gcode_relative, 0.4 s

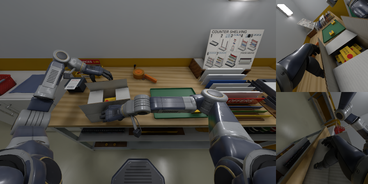R 353 137 82, 33 22 -92, -23 96 15, 83, tips 15 -2 125, 21 96 125, 4 96 125, -12 96 122, -27 95 107. L 561 223 164, 8 -22 -97, -16 96 -23, 83, tips 14 2 124, 20 -96 125, 4 -96 125, -13 -96 122, -28 -97 106. Base. Head 0 47. Camera 114 2 567, 67 0 -74, 0 -100 0

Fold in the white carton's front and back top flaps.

T1 G91 G1 X0.4 Y-0.2 Z-0.2 A0.0 B0.0 C0.0 S83.4
T1 M100 (little) -1.0 0.5 0.4
T2 G91 G1 X-37.9 Y-7.9 Z-36.8 A10.3 B-0.2 C-1.9 S82.9
T2 M100 (thumb) 1.2 0.3 -0.1
